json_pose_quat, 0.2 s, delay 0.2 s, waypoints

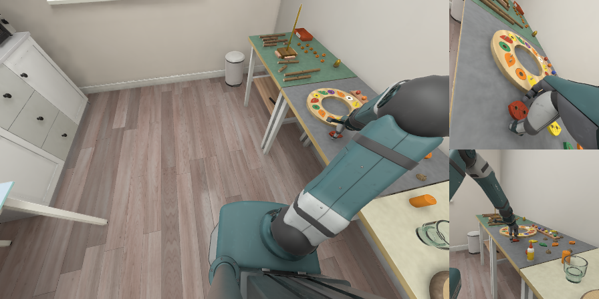R 526 -339 15, -4 -6 -100, 85 -53 0, 31, tips 15 15 125, 15 77 125, 6 44 74. Base. Camera 8 178 628, 53 4 -85, 7 -100 0
{"arm": {"position": [0.526, -0.339, 0.015], "rotation": [0.016, 0.875, 0.483, -0.029], "gripper": 0.031, "thumb": [0.015, 0.015, 0.125], "index": [0.015, 0.077, 0.125], "middle": [0.006, 0.044, 0.074]}, "base": [0.000, 0.000, 0.000]}

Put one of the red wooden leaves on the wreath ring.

{"arm": {"position": [0.527, -0.339, 0.014], "rotation": [0.019, 0.875, 0.483, -0.030], "gripper": 0.025, "thumb": [0.015, 0.020, 0.125], "index": [0.015, 0.072, 0.125]}, "base": [-0.001, 0.000, 0.000]}
